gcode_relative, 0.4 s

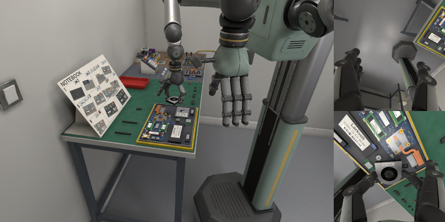R 423 -118 125, 0 -1 -100, 62 -78 1, 53, tips 0 -36 145, 23 86 142, 0 34 147, -23 77 145. L 397 362 359, 0 0 -100, 1 -100 0, 126, tips 0 76 145, 23 -74 147, 0 -74 147, -23 -74 147. Base. Camera 615 798 620, -14 -84 -52, -99 17 0

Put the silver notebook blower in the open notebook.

T1 G91 G1 X11.2 Y-20.0 Z-19.7 A0.2 B-0.1 C-0.6 S37.8
T2 G91 G1 X0.0 Y-0.1 Z0.0
